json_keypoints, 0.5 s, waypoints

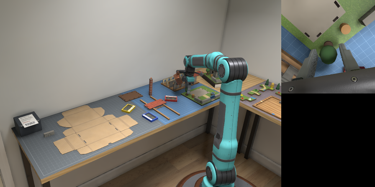R 610 -270 46, 0 0 -100, -86 50 0, 45. Base. Camera -553 1078 942, 69 -55 -47, -61 -79 3
{"arm": {"points": [610.0, -270.4, 166.4, 638.1, -286.9, 46.4, 581.9, -254.0, 46.4]}, "base": [0.0, 0.0, 0.000]}

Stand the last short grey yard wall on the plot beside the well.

{"arm": {"points": [611.1, -261.3, 209.8, 639.2, -277.6, 89.8, 582.9, -245.0, 89.8]}}
